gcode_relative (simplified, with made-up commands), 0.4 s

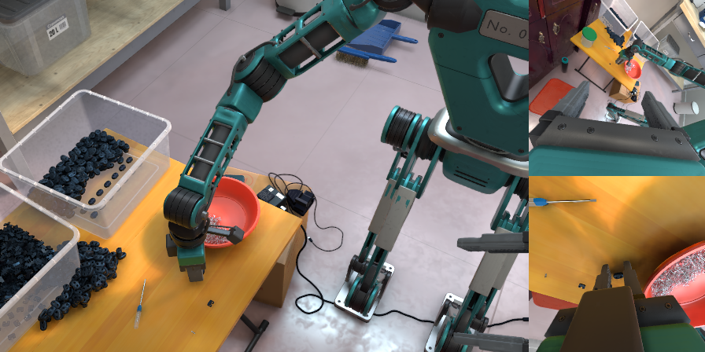R 424 -413 11, 0 0 -100, -79 -61 0, 25. L 469 43 426, 1 -78 -63, -85 -34 41, 94. Camera 833 -17 954, -56 -32 -76, -51 86 1

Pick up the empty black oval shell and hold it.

T1 G91 G1 X0.2 Y0.5 Z0.0 A0.0 B0.0 C0.0 S0.0
